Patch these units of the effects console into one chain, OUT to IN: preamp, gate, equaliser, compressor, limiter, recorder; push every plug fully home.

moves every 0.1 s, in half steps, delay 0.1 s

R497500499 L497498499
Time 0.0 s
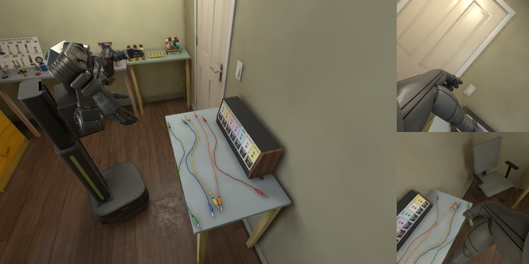C544 R440591380543567560543544421081t513490603i518589604m503590605r489590602l476588586e377567437 L401601537575501434435517426081t513510603i518411604m503411605r489410602l476412586e318663582

R497496499 L497496499
R497488499e500488500 L497488499e500490500
R499476498e500476500 L499476498e500476500
R499462498e500460500 L499460498e500462500
R498448496e502452499 L498448496e502450499
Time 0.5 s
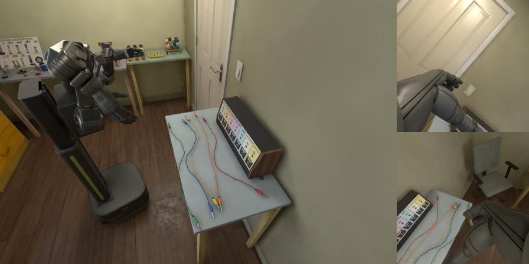C544 R440588381543568560543543421081t513490603i518589604m503590605r489590602l476588586e377564437 L401599537575501434435517426081t513510603i518411604m503411605r489410602l476412586e318660582

R497436497e502446499 L497436497e507440501
R497434499e502444499 L497434499e505438502
R497436499e502444499 L497434499e504438500
R499440498e502444499 L499438498e503442501
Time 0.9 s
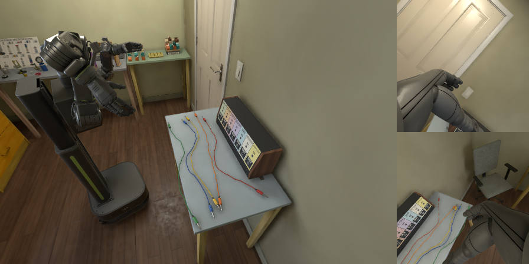C544 R440578380543568560543544421081t513490603i518589604m503590605r489590602l476588586e377555437 L401589537575501434435517426081t513510603i518411604m503411605r489410602l476412586e319650582

R499444498e500444500 L499444498e500446500
R499446498e500444500 L499446498e500446500
R497444499e500444500 L497444499e500446500
R497442497e500444500 L497442499e500444500
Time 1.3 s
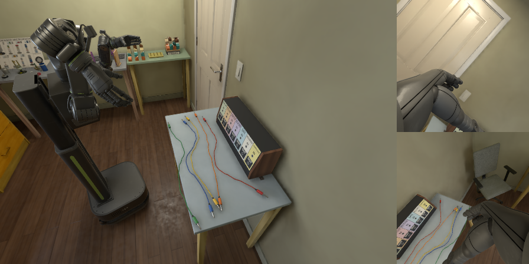C544 R440569380543568560543544421081t513490603i518589604m503590605r489590602l476588586e377546437 L401580537575501434435517426081t513510603i518411604m503411605r489410602l476412586e319641582

R497444497e501444502 L497444499e500446500
R498446496e501444502 L498444496e500446500
R499444498e503444501 L498442496e500444500
R499444498e501444502 L498442496e500444500
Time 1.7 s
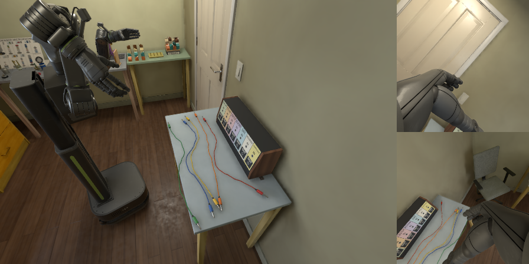C544 R440560380543567560543543421081t513490603i518589604m503590605r489590602l476588586e377537437 L401570537575501434435517426081t513510603i518411604m503411605r489410602l476412586e319632582

R497444499e501444502 L497442499e500444500
R497444499e501444502 L497444499e500446500
R497444499e500444500 L497444499e500446500
R497444499e500444500 L497444499e500446500
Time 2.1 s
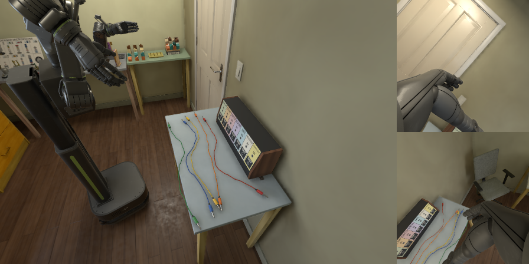C544 R440551380543567560543544421081t513490603i518589604m503590605r489590602l476588586e377528437 L401561537575501434435517426081t513510603i518411604m503411605r489410602l476412586e319623582

R498450496e501444502 L497448499e497448499
R498458496e502446504 L499458498e493456499
R498472496e502462504 L498472496
R497486499
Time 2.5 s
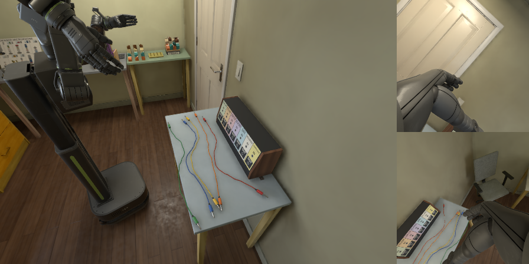C544 R440543380543567560543543421081t513490603i518589604m503590605r489590602l476588586e377519437 L401553537575501434435517426081t513510603i518411604m503411605r489410602l476412586e318615582

L497494499
hold
hold
hold
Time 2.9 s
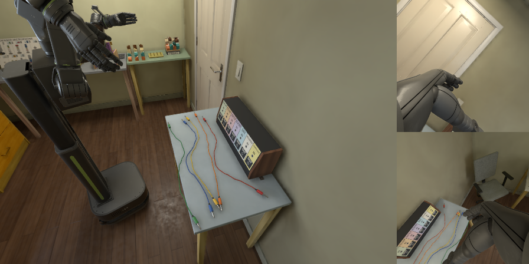C544 R440542381543567560543543421081t513490603i518589604m503590605r489590602l476588586e377518437 L401553538575501434435517426081t513510603i518411604m503411605r489410602l476412586e318615582

hold
B501498499
B504492496
B508483491
B512473486
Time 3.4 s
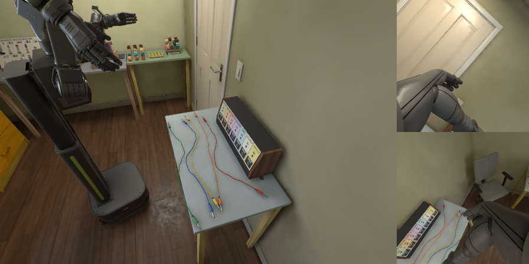C544 R440541379544567560542543420081t513490603i518589604m503590605r489590602l476588586e380518434 L403552537575500433434517426081t513510603i518411604m503411605r489410602l476412586e323615580

B516464481
B520456478
B523450474
B525445471
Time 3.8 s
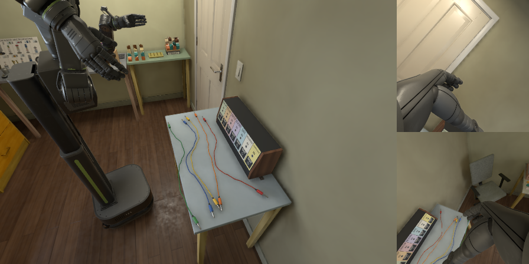C544 R452542362547567557537543418081t513490603i518589604m503590605r489590602l476588586e396518420 L424552521571501429430517431081t513510603i518411604m503411605r489410602l476412586e349614569

B526441469
B527439469
B528439469
B527440469
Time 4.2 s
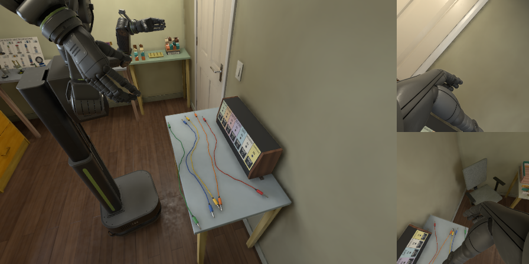C544 R467542335552568552530543415081t513490603i518589604m503590605r489590602l476588586e416518398 L453552496564501423424517437081t513510603i518411604m503411605r489410602l476412586e383615551

B526442470
B524446472
B522452475
B519459478
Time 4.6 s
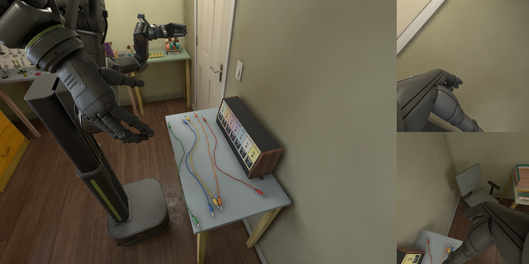C544 R479542307556567548522544413081t513490603i518589604m503590605r489590602l476588586e432518376 L480552469557501418419517444081t513510603i518411604m503411605r489410602l476412586e413614531

B515467483
B511476487
B507486492
B503495497
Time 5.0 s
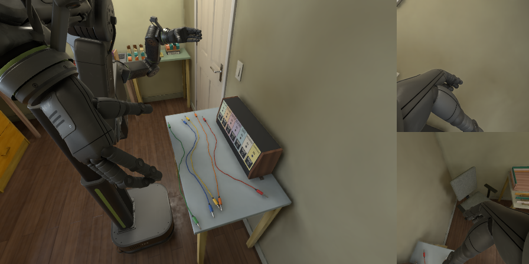C544 R484542292558567545518544412081t513490603i518589604m503590605r489590602l476588586e439518365 L492552453552501415416517448081t513510603i518411604m503411605r489410602l476412586e426615521

hold
hold
hold
hold
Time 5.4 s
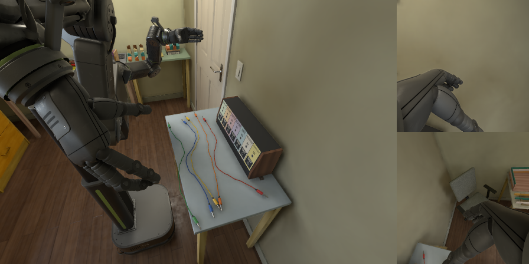C544 R483542293559567545518543412081t513490603i518589604m503590605r489590602l476588586e440518365 L492552455552500415416517448081t513510603i518411604m503411605r489410602l476412586e426615521

hold
Lm500501500
Li498500500m500516499r500509501l500502501
Li497500500m500537488r500536496l502520506
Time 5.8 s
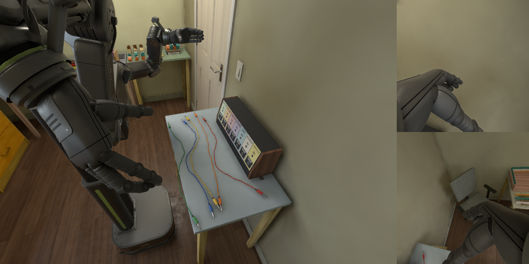C544 R484542292559567545517544412081t513490603i518589604m503590605r489590602l476588586e440518365 L493552454552501415416517449081t513510603i518411604m503411605r489410602l476412586e426615521

Li496500500m501547468r502554473l505545497
Li497500500m502535463r502544457l506551473
Lr502520462l504533460
hold
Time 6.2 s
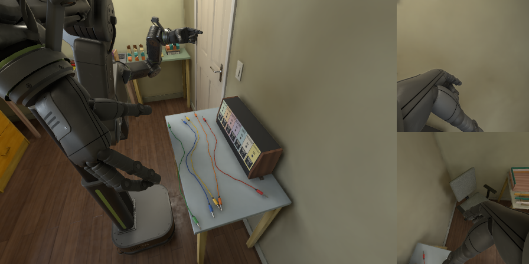C544 R483542292559567545517543412081t513490603i518589604m503590605r489590602l476588586e440518365 L492552454552501415416517449062t513510603i514411604m505462572r491466569l482465573e426615521

Lm500501494l500500488
Lr500500498l500499496
Rm500499500 Lm500500497r500500498l500500498
Ri498500500m500484499r500491501l500498501
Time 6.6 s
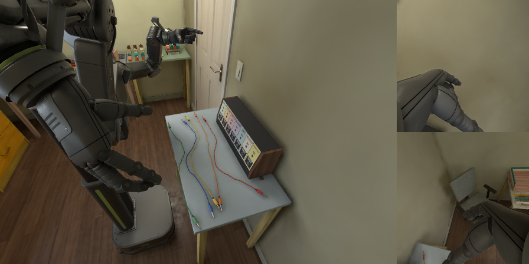C544 R483542292559567545517543412081t513490603i518589604m503590605r489590602l476588586e440518365 L492552454552501415416517449061t513511603i513411604m505464563r491467558l482467551e426615521

Ri496500500m500463488r500464495l502480506 Lr500500498
Ri496500500m501453468r502446473l505455497
Ri497500500m502465463r502457456l506449473
Rl503468461
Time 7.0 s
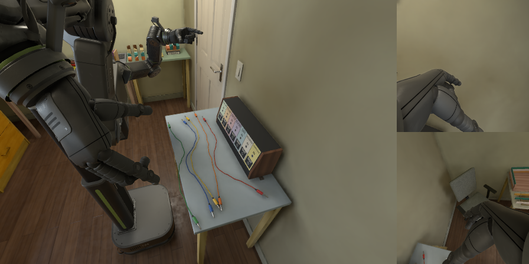C544 R483542292559567545517544412065t513490603i514589604m504545584r490542587l480554589e440518365 L492552454552501415416517449061t513511603i513411604m505464563r491467556l482468550e426615521

Rl502489471
Rm500499494l501499488
Rr500500496l501500495
Rm500500497r500500498l500500498 L500502500502498499500
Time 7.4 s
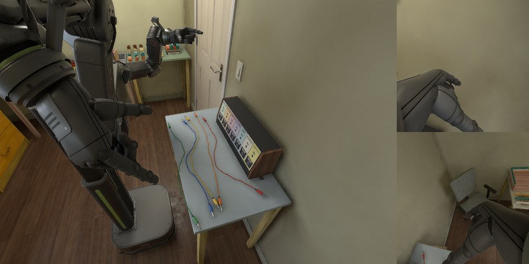C544 R483542292559567545517543412061t513489603i513589604m505537565r491533559l482532553e440518365 L492552454552501415416517449061t513511603i513411604m505464563r491467556l482468550e426615521

Rr500500498l500500498 L512514508508494499500e500508496
Rr500500499l500500499 L535536522522486499500e499522494
L564570542539474499500e498538486
L590610562557464501500e494556481
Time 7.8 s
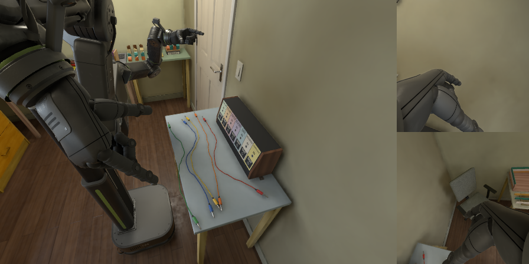C544 R483542292559567545517544412061t513489603i513589604m505537563r491533556l482532551e440518365 L496556456556506417418521446061t513511603i513411604m505464563r492467556l482468550e426617520

L606654579577456508500e489570474
L612700593599452516500e481582467
L602744604617452530500e474592459
L578784610635458544500e462598453
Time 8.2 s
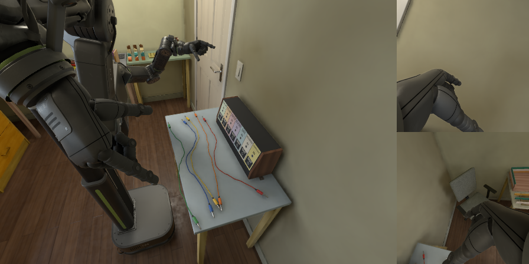C544 R483542292559567545517544412061t513489603i513589604m505537563r491533556l482532551e440518365 L514582470572540443430542442061t513511603i513411604m505464563r492467556l482468550e423630516

L543810610645468559500e454600448
L504818605649480573500e444596446
L464808594647492583500e438590442
L432782579638502589500e434578443
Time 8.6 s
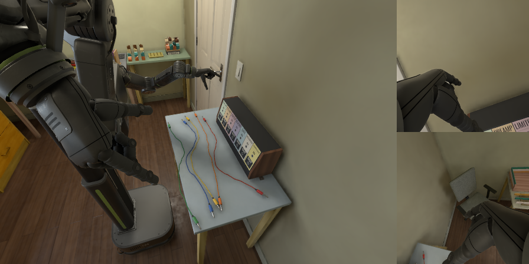C544 R483542292559567545517544412061t513489603i513589604m505537563r491533556l482532551e440518365 L521633490556583506422555470061t513511603i513411604m505464563r492467556l482468550e415645507

L411744562625510588500e435566445
L406700545607514582500e442554451
L413654531585516570500e451542458
L432606518562514554500e464528467
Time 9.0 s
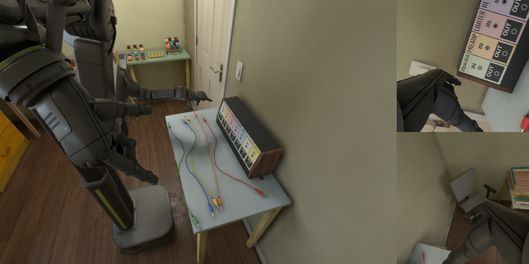C544 R483542292559567545517544412061t513489603i513589604m505537563r491533556l482532551e440518365 L506671502518577561402521502061t513511603i513411604m505464563r492467556l482468550e405655499

L456564508537510534500e478516479
L476530504519504518500
hold
hold
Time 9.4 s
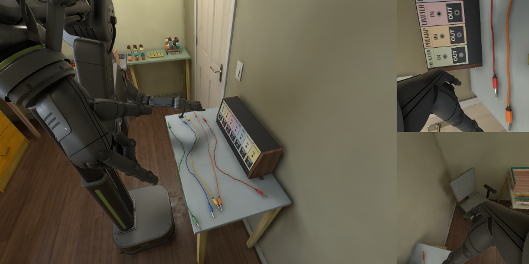C544 R483542292559567545517544412061t513489603i513589604m505537563r491533556l482532551e440518365 L499682504508565576401501510061t513511603i513411604m505464563r492467556l482468550e402657497

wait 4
L497498499
hold
hold
hold
R497502497499502503500
R497508493498506505500
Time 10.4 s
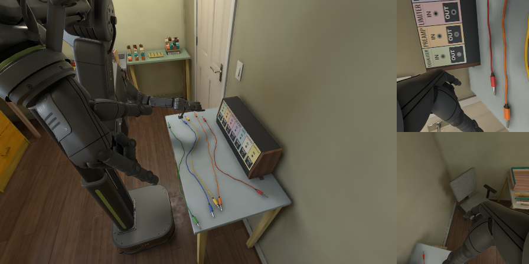C544 R483542292559567545517544412061t513489603i513589604m505537563r491533556l482532551e440518365 L499682504508564576400500510061t513511603i513411604m505464563r492467556l482468550e401657497

R498516486496512511500
R499524477495518518500
R495530469491526524500
R492536462487532532500
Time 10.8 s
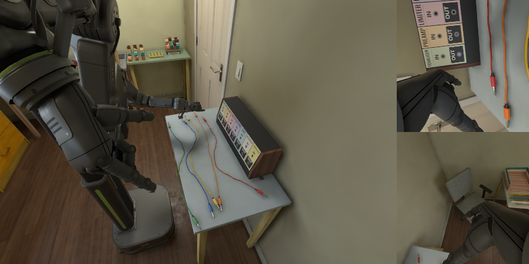C544 R483545290557572539508542410061t513489603i513589604m505537563r491533556l482532551e445520366 L499682504508564576400500510061t513511603i513411604m505464563r492467556l482468550e401657497

R488540457481538537500
R480540454477544543500e594542516
R474536450470548546500e604554518
R467526449461552552500
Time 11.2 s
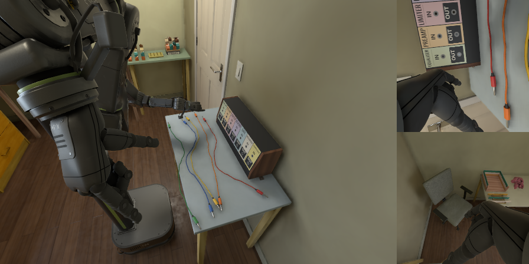C544 R481552282547586520481532407061t513489603i513589604m505537563r491533556l482532551e458525368 L499682504508564576400500510061t513511603i513411604m505464563r492467556l482468550e401657497

R461514449454554555500
R457498455445556560500
R456480463437554562500
R463458475428550566500
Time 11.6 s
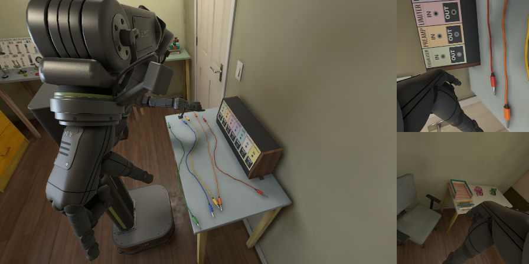C544 R474554273519597485448497414061t513489603i513589604m505537563r491533556l482532551e476539371 L499682504508564576400500510061t513511603i513411604m505464563r492467556l482468550e401657497

R474436490421546569500
R492418508412540573500
R517404530406532575500
R547396554401522579500
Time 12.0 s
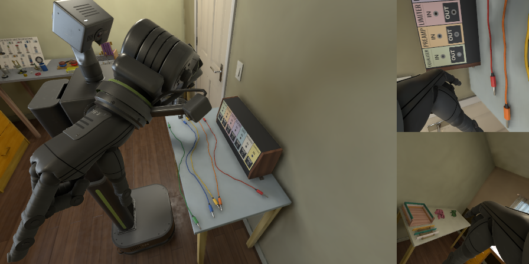C544 R469544270476580445441443443061t513489603i513589604m505537563r491533556l482532551e493563373 L499682504508564576400500510061t513511603i513411604m505464563r492467556l482468550e401657497

R582398578400512582500
R617410604400502587500e530712489
R650434625402494590500e506718484
R680468645406486595500
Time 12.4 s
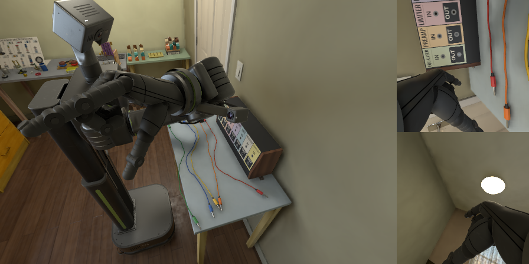C544 R482526282447522418475404490061t513489603i513589604m505537563r491533556l482532551e500596372 L499682504508564576400500510061t513511603i513411604m505464563r492467556l482468550e401657497

R701512659414478598500
R714560669419472600500e435712456 L497498499
R716610673429468603500e414698452
R706658670436468604500e394684446
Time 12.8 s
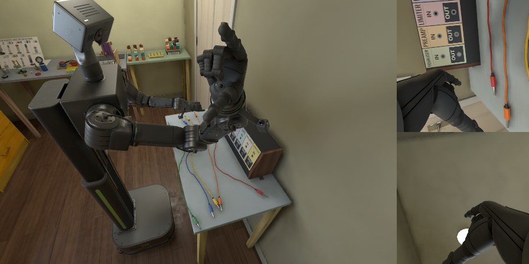C544 R514525308464456418525411537061t513489603i513589604m505537563r491533556l482532551e492630367 L499682504508564576400500510061t513511603i513411604m505464563r492467556l482468550e401657497

R691704666445464604500e378666439
R677752659454452607500e366646427
R669806649471432610500
R657872642498412621500
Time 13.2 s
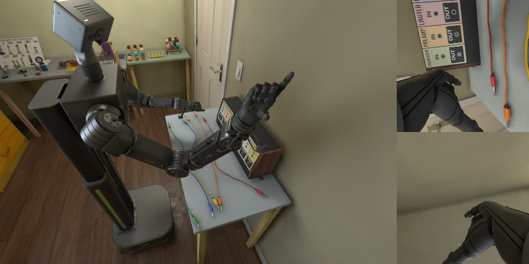C544 R548557336516426435553451569061t513489603i513589604m505537563r491533556l482532551e472655357 L499682504508564576400500510061t513511603i513411604m505464563r492467556l482468550e401657497

R624938636523400640500
R573960634544406657500
R521896626548426656500e440502371
R488786610541452635500e493476398
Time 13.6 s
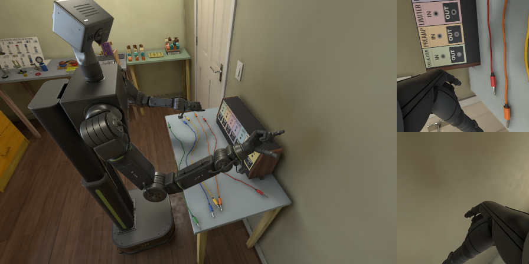C544 R570625359587474458536477590061t513489603i513589604m505537563r491533556l482532551e453663338 L499682504508564576400500510061t513511603i513411604m505464563r492467556l482468550e401657497

R476680586528474610500e531462421
R474612561517490591500e549456437
R473574538510502574500e554454448
R471556519505510561500e549456457
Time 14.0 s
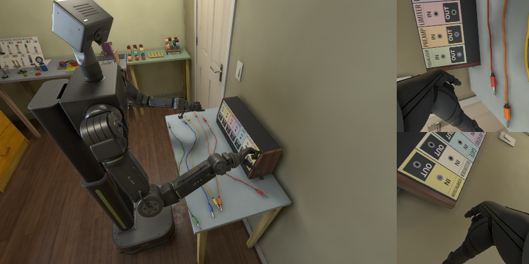C544 R567658374589535473535484593061t513489603i513589604m505537563r491533556l482532551e458658327 L499682504508564576400500510061t513511603i513411604m505464563r492467556l482468550e401657497

R471544504500514550500e542460467
R473536494498516540500e535466474
R478526490498514531500e526472480
R481520491499512522500e520480485
